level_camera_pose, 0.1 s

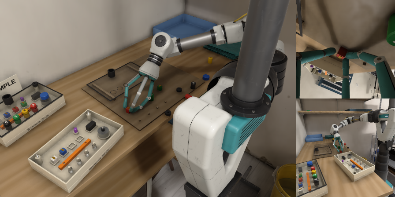R -64 682 754, -43 71 -56, 79 0 -61, 17, tips 0 -31 200, 6 3 200, -6 4 200. Base. Camera 711, 0 64 77, 100 0 0
R484671438457571444579500439017t500500500i500500500m500500500 B500500500

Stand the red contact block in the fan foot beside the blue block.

R485670438457571444579499439016i499500500m501500500
